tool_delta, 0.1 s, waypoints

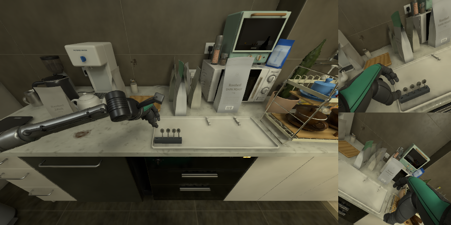R 399 48 239, 0 98 17, 0 -17 98, 76, tips 15 1 124, 24 92 126, 6 93 125, -10 40 66, -22 39 60. L -56 320 372, 33 93 14, 5 13 -99, 21, tips 15 -29 124, 24 -65 126, 6 -65 125, -10 -40 66, -22 -39 59. Base. Head 0 30. Camera 471, 0 59 81, 100 0 0

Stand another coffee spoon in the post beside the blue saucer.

R500499500500500500501t500500500i500500500m500499500r500501500l500499499 L501500506500500500500t500500500i500500500m501500500r500500499l501501498 B500500500 E503504
